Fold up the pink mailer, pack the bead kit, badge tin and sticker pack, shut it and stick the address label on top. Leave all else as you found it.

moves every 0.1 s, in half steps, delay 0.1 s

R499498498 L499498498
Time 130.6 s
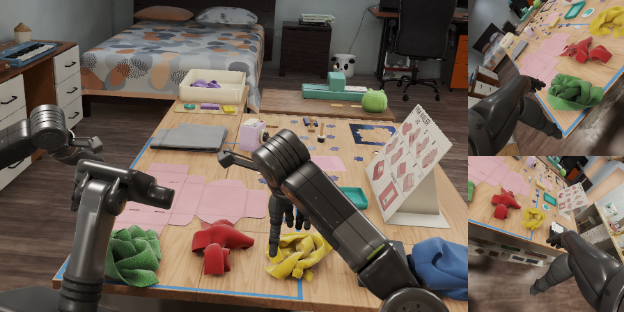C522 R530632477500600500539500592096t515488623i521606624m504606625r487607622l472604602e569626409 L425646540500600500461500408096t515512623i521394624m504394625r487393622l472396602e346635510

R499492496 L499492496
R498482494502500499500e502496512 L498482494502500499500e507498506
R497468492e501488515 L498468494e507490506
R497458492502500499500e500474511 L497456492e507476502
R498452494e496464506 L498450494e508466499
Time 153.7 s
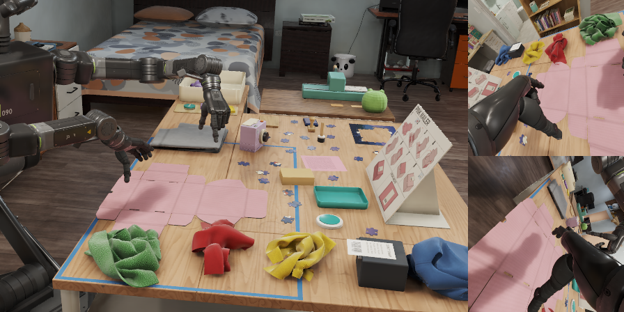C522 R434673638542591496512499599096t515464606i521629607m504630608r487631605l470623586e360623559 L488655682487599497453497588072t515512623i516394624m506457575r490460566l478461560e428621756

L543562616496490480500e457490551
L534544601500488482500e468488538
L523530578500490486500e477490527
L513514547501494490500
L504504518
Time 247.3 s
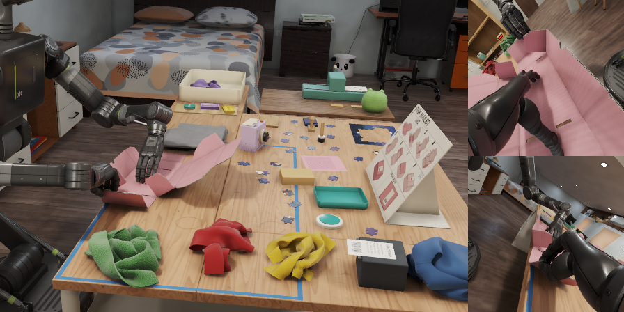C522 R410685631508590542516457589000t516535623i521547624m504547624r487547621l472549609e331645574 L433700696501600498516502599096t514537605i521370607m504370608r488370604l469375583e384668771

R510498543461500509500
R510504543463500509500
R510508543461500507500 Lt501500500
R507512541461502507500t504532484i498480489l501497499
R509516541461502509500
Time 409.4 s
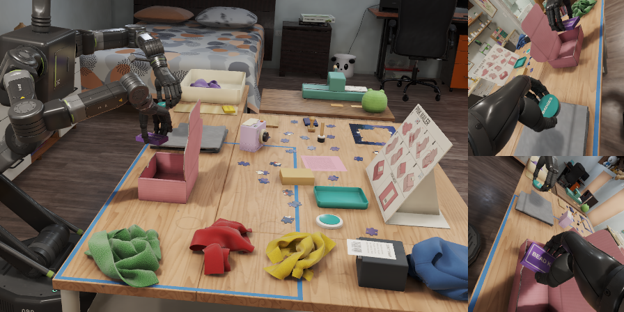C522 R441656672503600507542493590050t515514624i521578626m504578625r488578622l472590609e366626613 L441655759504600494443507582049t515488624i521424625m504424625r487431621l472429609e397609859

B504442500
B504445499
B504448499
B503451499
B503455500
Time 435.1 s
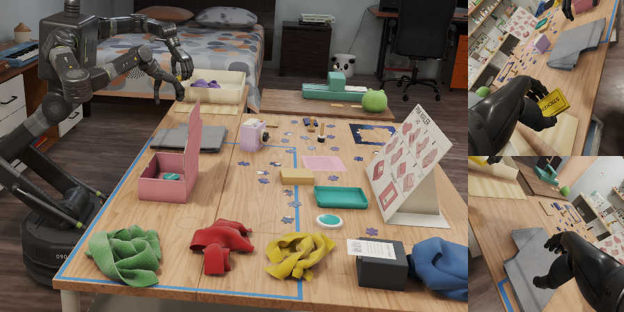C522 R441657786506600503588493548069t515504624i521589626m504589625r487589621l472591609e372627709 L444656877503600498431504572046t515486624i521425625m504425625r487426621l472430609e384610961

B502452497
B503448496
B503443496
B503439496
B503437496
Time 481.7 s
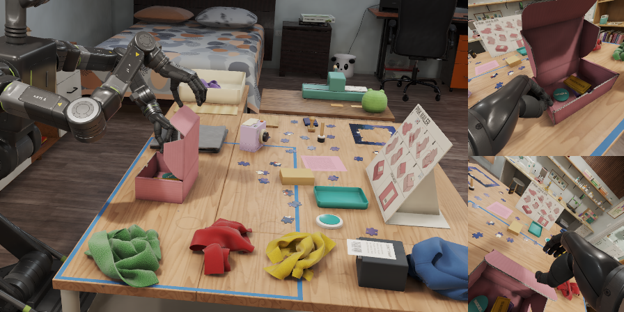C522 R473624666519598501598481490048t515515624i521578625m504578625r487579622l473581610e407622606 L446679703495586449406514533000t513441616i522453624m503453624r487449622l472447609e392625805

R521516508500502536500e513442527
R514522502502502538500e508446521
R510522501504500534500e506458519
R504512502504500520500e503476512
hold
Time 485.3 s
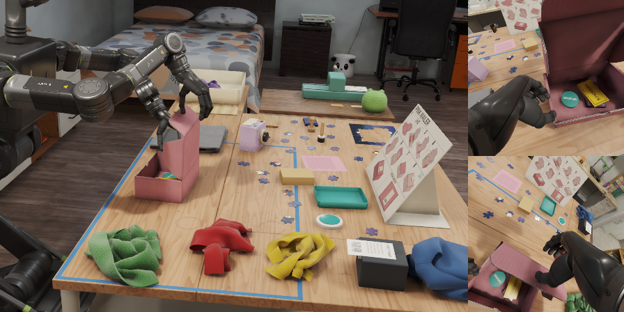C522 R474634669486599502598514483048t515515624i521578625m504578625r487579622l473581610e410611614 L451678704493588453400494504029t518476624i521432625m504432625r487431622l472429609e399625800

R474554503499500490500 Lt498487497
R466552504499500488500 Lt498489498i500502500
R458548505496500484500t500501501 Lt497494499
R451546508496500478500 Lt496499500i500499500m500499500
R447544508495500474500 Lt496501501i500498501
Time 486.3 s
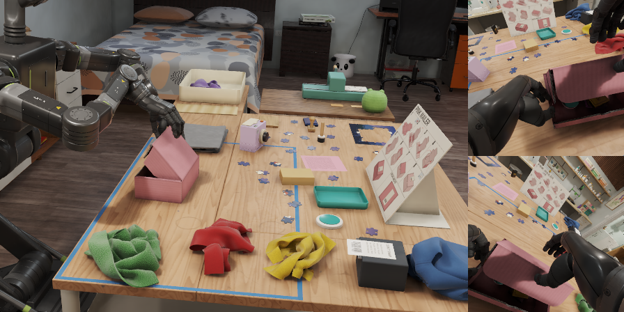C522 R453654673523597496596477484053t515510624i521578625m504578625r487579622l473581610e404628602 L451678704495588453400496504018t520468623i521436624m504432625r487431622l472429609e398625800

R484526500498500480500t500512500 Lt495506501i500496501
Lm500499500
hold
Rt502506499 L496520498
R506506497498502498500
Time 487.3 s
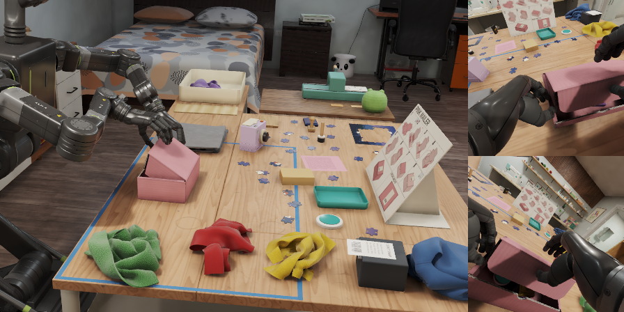C522 R447661674547588493587453485045t514518624i521578625m504578625r487579622l473581610e402635601 L451678704495588453400496503019t520468623i521436624m504432625r487431622l472429609e399625800

R506508497 Li500497501m500499500
Lt495505501
Rt502501501
R506508497t502500501
R504516498500502500500
R500524498 Lt495503501m500501500
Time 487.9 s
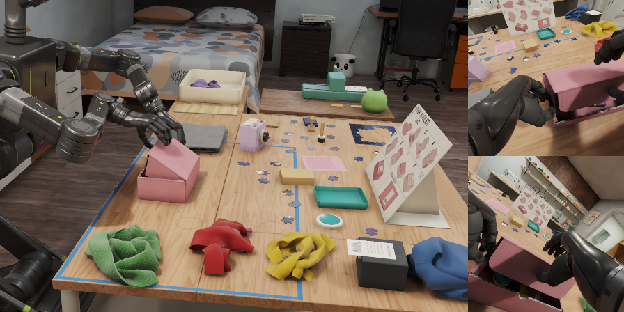C522 R447662674549587493585450486046t516516625i521578625m504578625r487579622l473581610e401636601 L451678704495588453400496504020t521469622i521436624m504432625r487431622l472429609e399625800

R500528498500502502500 Li500497501
R502528498499500506500t500502500 Lt495502501
R502526498499500508500 Lt495503501
R502526498501500508500
R502534498501500512500e496506498 Lt495504501
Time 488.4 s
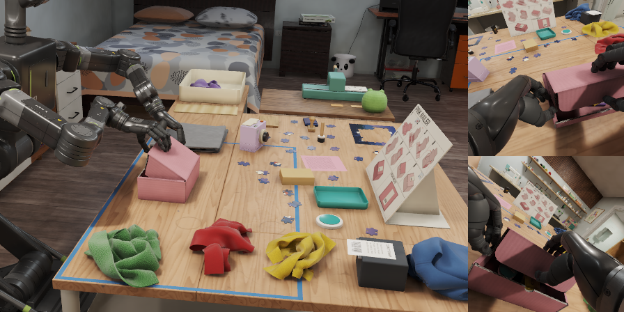C522 R446668674547588493587453485049t516516625i521579625m504580625r487579622l473581610e400639601 L451678704495588453400496504019t521468623i521436624m504432625r487431622l472429609e399625800

R502538498502500514500t499502499i500499500m500499500l500501500 Li500497501m500499500
Rt499507499i500498500l500497500 Lt495505501
Rt500512498i500498500r501498499
hold
Lt495503501
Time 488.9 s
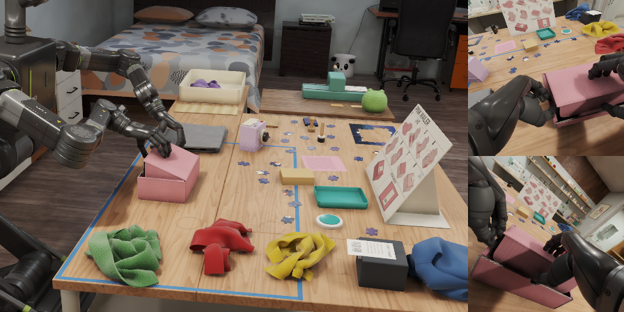C522 R446673674541591494590458485052t515513624i521580625m504581625r487579622l473579610e400640601 L451678704495588453400496504020t521469623i521436624m504432625r487431622l472429609e399625800

Rt501510499m500498500 Lt495502501i500498501m500501500
hold
R502504496500500504500
R494500499501498506500r499500500 Lt495503501i500497501
R486498500501496508500t501508500i500497500m500497500
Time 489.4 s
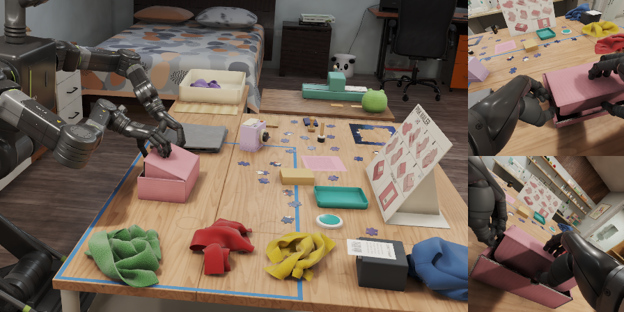C522 R446673674541591494590459485049t516516624i521580625m504582625r488578621l473578610e400640601 L451678704495588453400496504019t521469623i521436624m504432625r487431622l472429609e399625800

R480498500501496510500 Lt495504501
R478500500501496512500t501506500i500495500r500499500 Lm500499500
R480504502501498512500t500504499l500499500 Lt495505501i500496501
R480506502501498512500t498494500i500498500m500496500r501500500l500501500
R482512502501498512500t498492500r500501500l500503500
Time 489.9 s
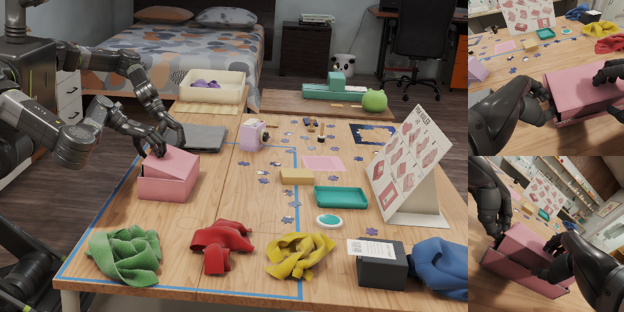C522 R441672675534594496593466488041t517523624i521579625m504581625r487578621l473578610e399640600 L451678704494588453400496504020t521469623i521436624m504432625r487431622l472429609e399625800

R486514500501500510500m500496500 Lt495503501i500497501
R494510499 Lt495501501i500498501m500501500
Rm501495499 Lt495500501
hold
Rm501495499 Lt495502501
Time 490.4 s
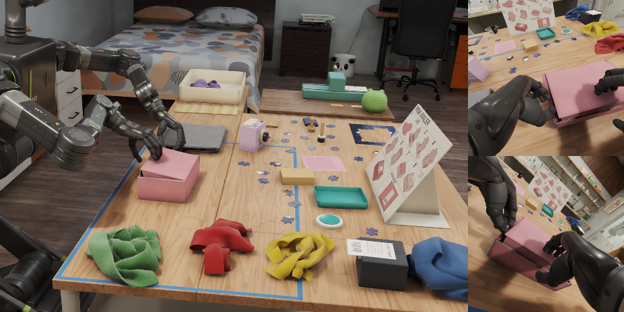C522 R437675675528596496595472488048t515515624i521578625m504580625r487578621l473581610e399641600 L451678704494588453400496504019t521468623i521436624m504432625r487431622l472429609e399625800

R500504498 Lt495504501i500497501
R498510498500500502500m500495499e500498498
R498516498500500504500 L496516498m500499500
R498518498500500504500 L496504502t495505501i500496501
R496518498500500504500m500496500 L495488511
R496514500502500504500 L495470523
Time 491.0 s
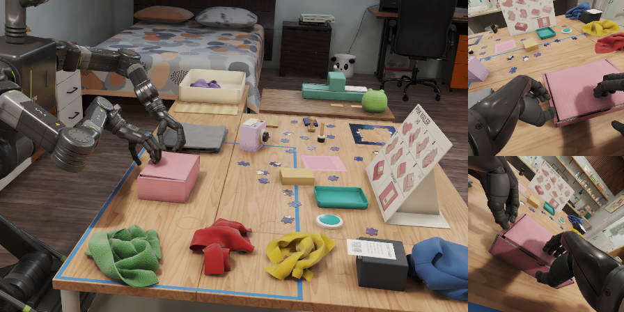C522 R437678675526597496596474488046t515515624i521578625m504576624r487579621l473581610e398642600 L451678705494588453400495504023t518471623i521434624m504432625r487431622l472429609e398625800

R496510500 L492452533t498503501i500498501
R496504500500500502500m499499500 L489448548e466462538
Rm499500500 L486448556e457460543
L483450566
Rm500500501 L483456564
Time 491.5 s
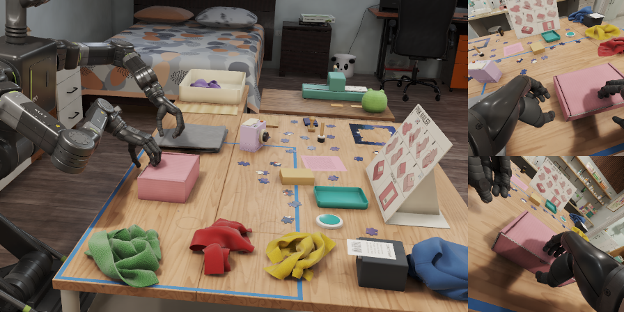C522 R437680675524597497596476488047t515515624i521578625m504576625r487579621l473581610e398643600 L449666716494588454400495503029t515475625i521431626m504432625r487431622l472429609e391617808

L488472538
Rm500501501 L495490511
hold
hold
hold
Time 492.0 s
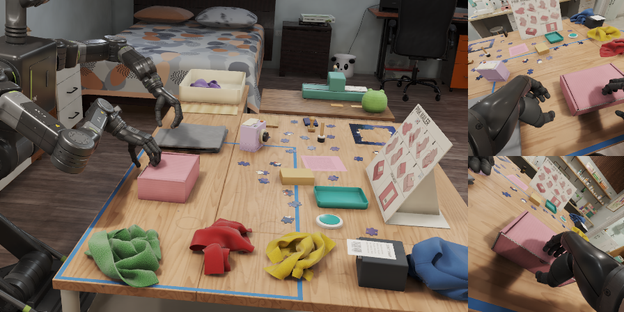C522 R436680675524597497596476488047t515515624i521578625m504577625r487579621l473581610e398643600 L447662723494588454400495504029t515475625i521431626m504432625r487431622l472429609e383614814

R497488494m500502500 L492492499507510489500l500499500
R497472490 L486484500514518480500t500504500i500496500m500496500r500496500l500496500
R494454485 L482478498517522476500
R489446477500498500500e504470479 L482478498517522474500l500497500
R488440467502496500500e498464464 L482480500517522474500
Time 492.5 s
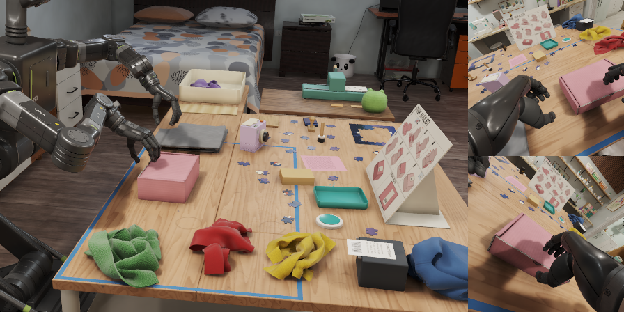C522 R436673673524597497596476488047t515515624i521578625m504578625r487579621l473581610e398641599 L445659724501593463402507516035t515478625i521428626m504428625r487427622l472426609e382613815

R487442455502492500500e486464449 L482482500517522476500
R485450439502486500500e465464425 L484482500515522476500
R485458425502480502500 L484480500515522476500
R486462413502476502500 L482480500517522476500
R485468407502472502500 L482482500517522476500
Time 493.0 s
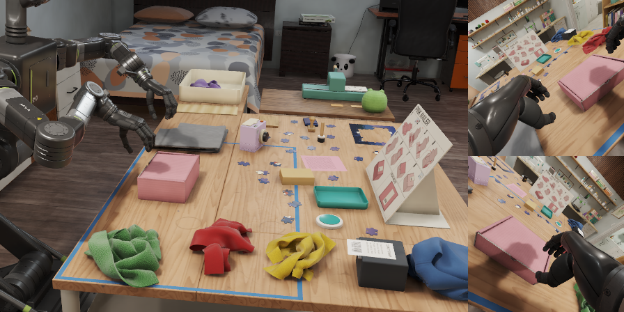C522 R433660659523597501597477499048t515515624i521578625m504579625r487579621l473581610e392631582 L442654725516596475411524537036t515479625i521427626m504428625r487427622l472425609e378612817

R487472401504470504500 L482482500517522476500
R487476401504470504500 L482484502516520478500
R487476399504468504500 L488488499508512485500
R485476407504470502500 L496496500503504494500
R493482438504482500500
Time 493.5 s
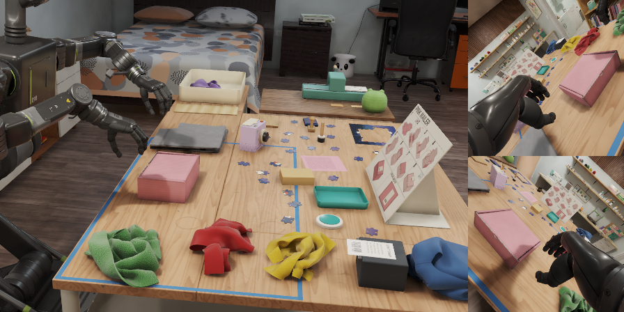C522 R429654633519598510594479525048t515515624i521578625m504579625r487579621l473581610e360620556 L438651725530594484423534554036t515479625i521427626m504428625r487427622l472425609e373611819

hold
hold
hold
R500498500 L500498500
hold
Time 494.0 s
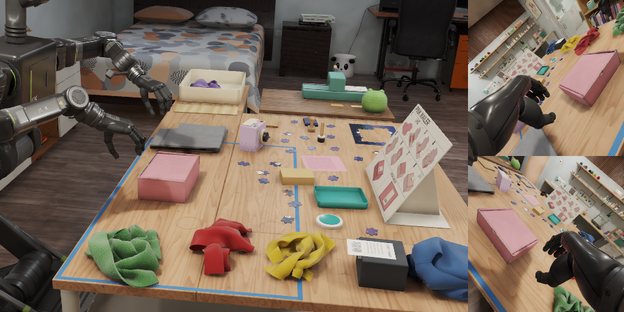C522 R429652628519597512593478530048t515515624i521578625m504579625r487579621l473581610e349616552 L439651725530594484423534554036t515479625i521427626m504428625r487427622l472425609e373611819

E492499
E471495
E440489
E406482
E377476
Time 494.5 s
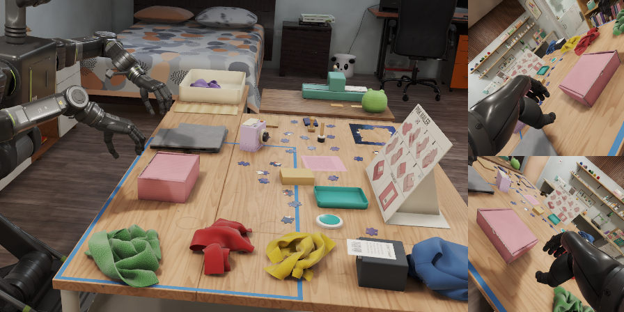C522 R429652628519597512593478530048t515515624i521578625m504579625r487579621l473581610e349616552 L439651725530594484423534554036t515479625i521427626m504428625r487427622l472425609e373611819

E359472
E355472
E364474
E386478
E419484
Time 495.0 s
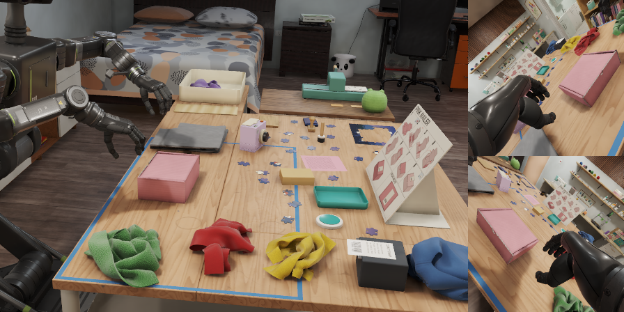C522 R429652628519597512593478530048t515515624i521578625m504579625r487579621l473581610e349616552 L439651725530594484423534554036t515479625i521427626m504428625r487427622l472425609e373611819

hold
hold
hold
hold
hold
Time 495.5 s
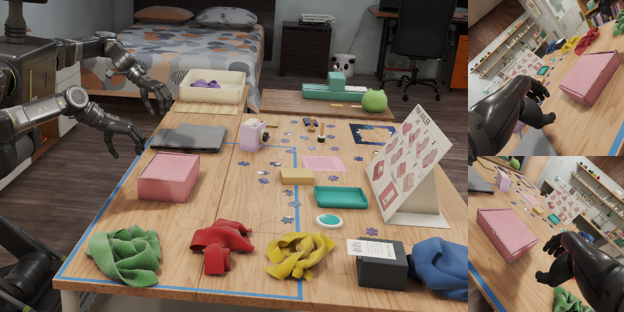C522 R429652628519597512593478530048t515515624i521578625m504579625r487579621l473581610e349616552 L439651725530594484423534554036t515479625i521427626m504428625r487427622l472425609e373611819

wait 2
E504501
E523504
E554508
E590513
E618517
E635519
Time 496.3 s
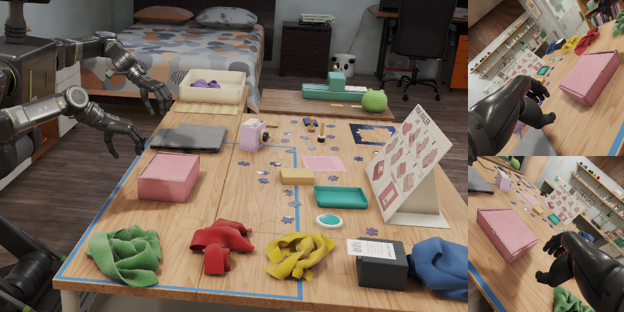C522 R429652628519597512593478530048t515515624i521578625m504579625r487579621l473581610e349616552 L439651725530594484423534554036t515479625i521427626m504428625r487427622l472425609e373611819

E639519
E626518
E601514
E565509
hold
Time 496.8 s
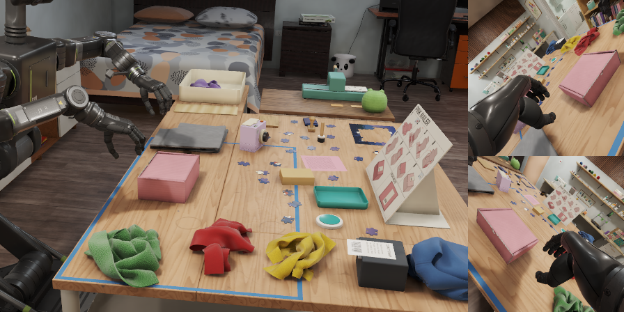C522 R429652628519597512593478530048t515515624i521578625m504579625r487579621l473581610e349616552 L439651725530594484423534554036t515479625i521427626m504428625r487427622l472425609e373611819

hold
hold
hold
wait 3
B499497501
B498490502
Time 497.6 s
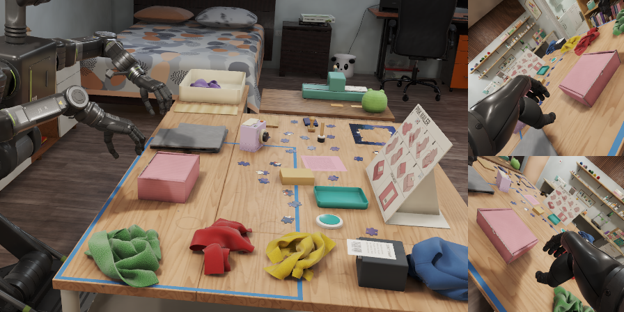C522 R429652628519597512593478530048t515515624i521578625m504579625r487579621l473581610e349616552 L439651725530594484423534554036t515479625i521427626m504428625r487427622l472425609e373611819

B497480504
B496471505
B494463507
B492455509
B491449510
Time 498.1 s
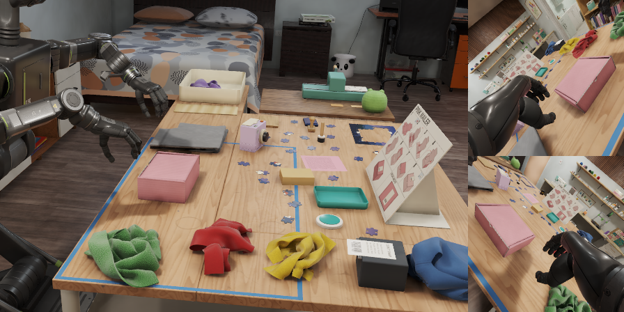C522 R427652619519597512593478531048t515515624i521578625m504579625r487579621l473581610e348616541 L435651716530594484422534553036t515479625i521427626m504428625r487427622l472425609e369611808

L498498498500500500500 B491444511
B490439512
B490434513
B489432513
B489431513
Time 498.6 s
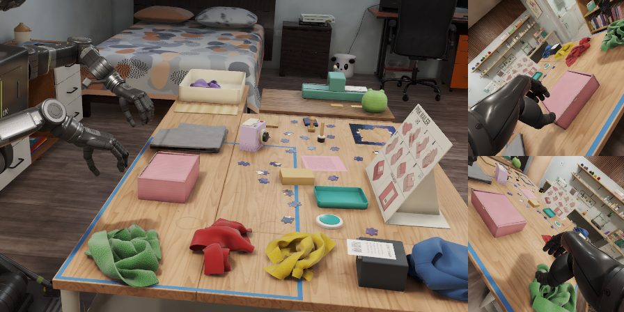C522 R422652593518597513591478535048t515515624i521578625m504579625r487579621l473581610e346616513 L426651691530594485420534550036t515479625i521427626m504428625r487427622l472425609e355611780

B489431514
L498498500 B489432513
B489434513
B490438512
B491442512
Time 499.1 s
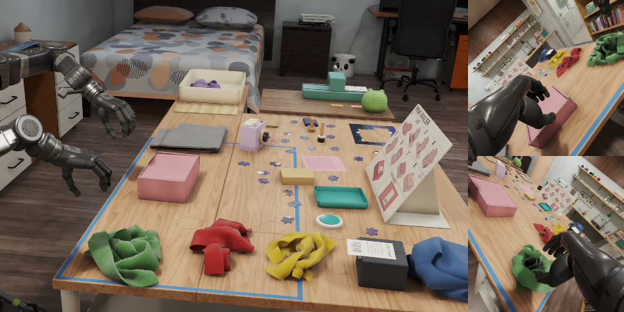C522 R417652565518597514589478539048t515515624i521578625m504579625r487579621l473581610e346616478 L417651662531594487418533546036t515479625i521427626m504428625r487427622l472425609e342611746

B491449510
B492455509
B494462507
B495470506
B496479504
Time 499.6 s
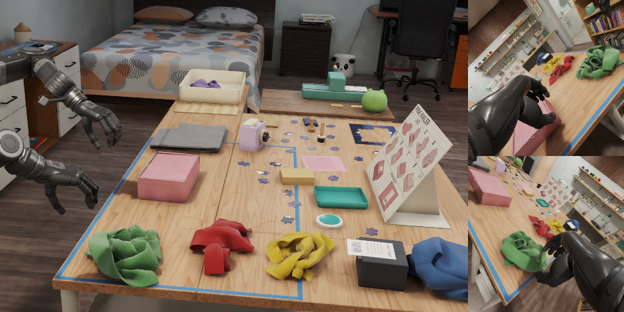C522 R414652539517597515588478543048t515515624i521578625m504579625r487579621l473581610e347616453 L410651637532594488416534543036t515479625i521427626m504428625r487427622l472425609e332611720

B498488502
B499495502
B498493508
B495484517
R498500494 B493472527
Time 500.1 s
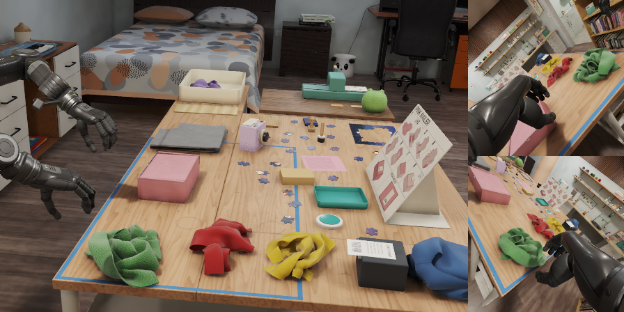C522 R414652535517597515587478544048t515515624i521578625m504579625r487579621l473581610e348616447 L409651633532594488415534541036t515479625i521427626m504428625r487427622l472425609e329611714

B490462537
B488454545
B486447552
B485440559
B485436564
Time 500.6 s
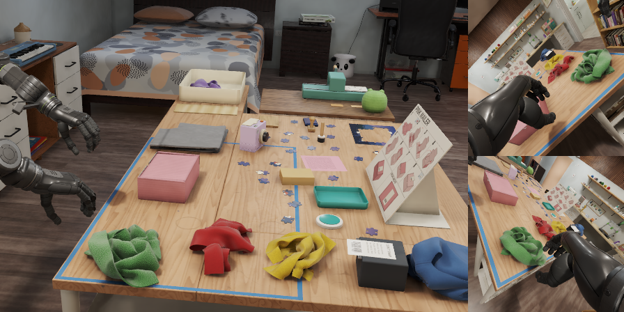C522 R415652530514597517580478556048t515515624i521578625m504579625r487579621l473581610e361616433 L396651625533594493410534529036t515479625i521427626m504428625r487427622l472425609e307611695

B485434566
B484433567
B484433567
B484434565
B485439560
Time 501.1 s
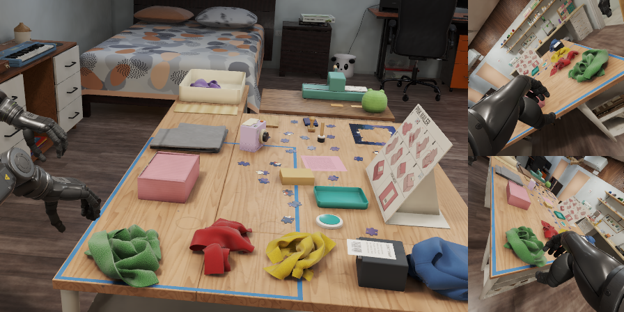C522 R419652522510597520564478574048t515515624i521578625m504579625r487579621l473581610e391616416 L377651610534594501406534506036t515479625i521427626m504428625r487427622l472425609e273611656

B486444556
B488452549
B490460540
B492468532
B494478522
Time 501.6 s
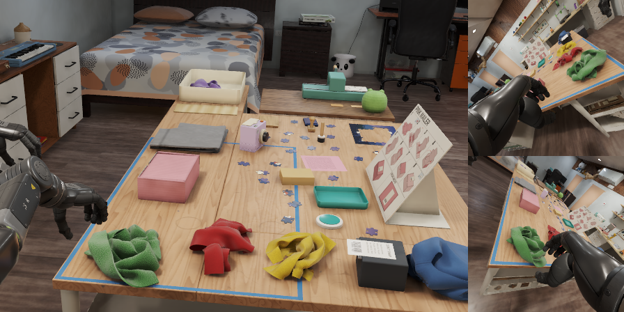C522 R424652517506597522549478585048t515515624i521578625m504579625r487579621l473581610e416616407 L366651595533594508407534488036t515479625i521427626m504428625r487427622l472425609e254611621

B497490510
B499494504
B502490505
B504479512
B505468518
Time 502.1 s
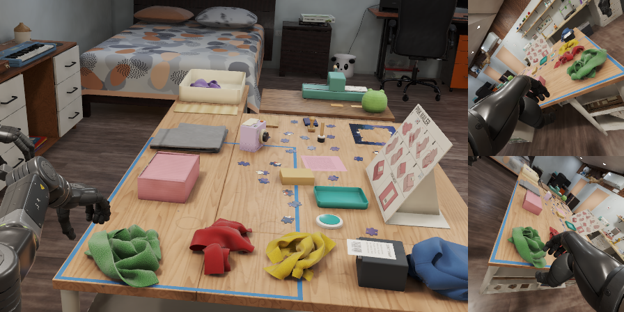C522 R425652517505597522544478587048t515515624i521578625m504579625r487579621l473581610e424616406 L363651592533594509407534483036t515479625i521427626m504428625r487427622l472425609e252611611

B507457523
B508449527
B510443530
B511438533
B512436535
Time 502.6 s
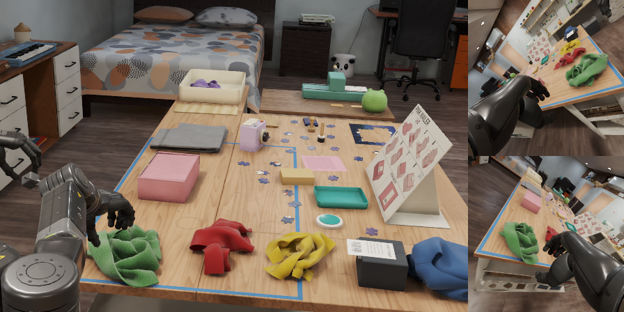C522 R441652510503597522537478590048t515515624i521578625m504579625r487579621l473581610e448616400 L373651580532594512409534476036t515479625i521427626m504428625r487427622l472425609e260611591

B511436536
B511436535
B511440533
B510444530
B509450527
